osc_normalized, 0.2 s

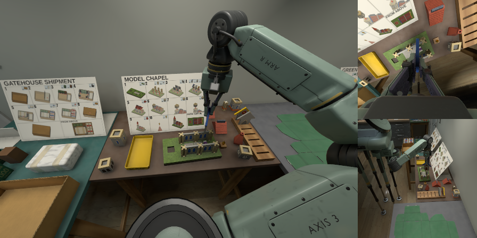R 581 -154 1064, 0 0 -100, -40 -92 0, 6. Base. Head -5 43. Camera 239 -7 1345, 73 -7 -68, -9 -100 0

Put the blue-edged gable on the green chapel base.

[-0.050, 0.200, -0.017, 0.001, -0.003, 0.221, 1.00, 0.000, 0.000, 0.000, 0.000, 0.000]
